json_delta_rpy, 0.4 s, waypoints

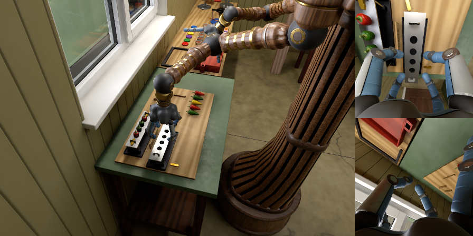R 610 -222 253, 55 2 -83, 1 100 3, 16, tips 0 -18 179, 146 0 157, 0 18 179, -146 0 157. L 548 469 149, 3 -4 -100, -55 -84 1, 78, tips 0 48 179, 51 0 179, 0 -50 179, -50 0 179. Camera 186 1207 981, 27 -69 -67, -92 -39 2

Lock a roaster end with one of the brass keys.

{"right": {"position": {"x": 0.1, "y": 0.6, "z": 0.2}, "thumb": {"thumb_x": 0.0, "thumb_y": -0.1, "thumb_z": 0.0}, "index": {"index_x": 0.0, "index_y": 0.0, "index_z": 0.2}, "middle": {"middle_x": 0.0, "middle_y": -0.2, "middle_z": 0.3}, "ring": {"ring_x": 0.0, "ring_y": 0.0, "ring_z": 0.1}}, "left": {"position": {"x": -14.5, "y": 14.2, "z": 4.9}, "rotation": {"roll": -3.8, "pitch": -3.8, "yaw": 16.2}, "grip": 0.22, "thumb": {"thumb_x": 0.0, "thumb_y": -18.8, "thumb_z": 0.2}, "index": {"index_x": -17.1, "index_y": 0.0, "index_z": 0.0}, "middle": {"middle_x": 0.0, "middle_y": 19.0, "middle_z": 0.0}, "ring": {"ring_x": 19.0, "ring_y": 0.0, "ring_z": 0.0}}}
